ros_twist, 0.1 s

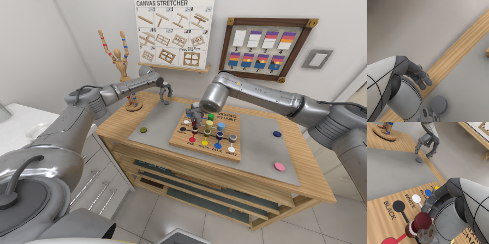R 603 109 105, 2 2 -100, 87 50 3, 31, tips 14 24 134, 26 71 135, 7 70 136, -11 47 60. L 840 375 63, 2 -1 -100, -96 26 -3, 56, tips 13 -14 134, 26 -86 135, 7 -87 136, -11 -43 71. Base. Camera 137 27 530, 71 22 -67, 30 -95 0

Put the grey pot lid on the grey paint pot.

right_twist: {linear: {x: 0.004, y: -0.004, z: -0.050}, angular: {x: 0.00, y: 0.00, z: 0.00}}
right_gripper: {position: 0.016}
right_thumb: {thumb_x: 0.000, thumb_y: 0.000, thumb_z: 0.000}
right_index: {index_x: 0.000, index_y: 0.000, index_z: 0.000}
right_middle: {middle_x: 0.000, middle_y: 0.000, middle_z: 0.000}
right_ring: {ring_x: 0.000, ring_y: 0.000, ring_z: 0.000}
left_twist: {linear: {x: -0.005, y: 0.005, z: -0.085}, angular: {x: 0.00, y: 0.00, z: 0.00}}
left_gripper: {position: 0.048}
left_thumb: {thumb_x: 0.011, thumb_y: -0.049, thumb_z: 0.000}
left_index: {index_x: 0.000, index_y: 0.048, index_z: 0.000}
left_middle: {middle_x: 0.000, middle_y: 0.030, middle_z: 0.000}
left_ring: {ring_x: 0.000, ring_y: 0.000, ring_z: 0.000}
cmd_vel: {linear: {x: 0.000, y: 0.000}, angular: {z: 0.00}}
